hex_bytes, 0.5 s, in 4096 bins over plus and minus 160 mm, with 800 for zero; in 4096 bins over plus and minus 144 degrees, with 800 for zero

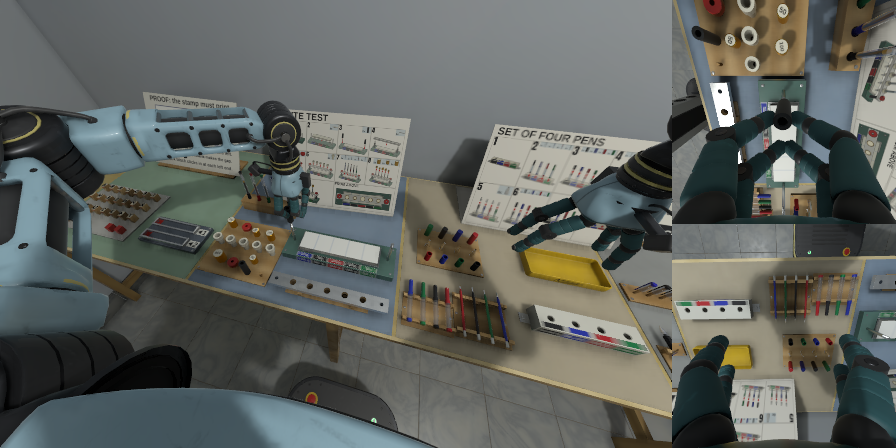R 381 314 216, 0 100 0, -97 0 26, 112, tips 19 -66 131, 19 66 131, -19 66 131, -19 -66 131. L -104 415 391, 0 100 0, 26 0 97, 12, tips 19 13 131, 19 -15 131, -19 -4 131, -19 7 131. Base. Head 15 50. Camera 569, 0 77 64, 100 0 0

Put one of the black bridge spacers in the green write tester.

80080080080080080000080080080080080080080080080080080080080380D9D6812802800FFF800800800800800800800800800800800800800800800800800
